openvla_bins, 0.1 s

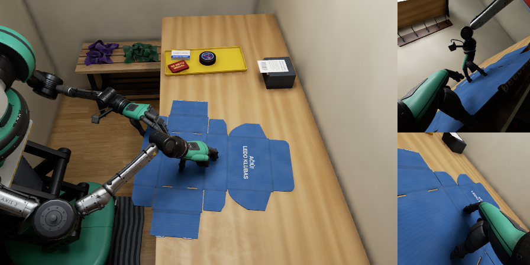R -6 102 1076, 3 62 78, 92 -32 22, 96, tips 12 -12 123, 24 106 124, 6 108 125, -10 40 66, -22 39 60. L -158 3 1130, 62 71 33, -62 18 77, 96, tips 16 20 120, 24 -105 124, 6 -106 125, -10 -40 66, -22 -39 60. Base. Camera 1775, 0 -63 -78

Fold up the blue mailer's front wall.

128 128 128 128 128 128 255 128 128 128 128 128 128 129 128 129 128 128 128 128 128 128 131 122 120 128 128 128 255 128 126 129 128 128 128 128 128 128 128 128 128 128 128 128 128 128 128
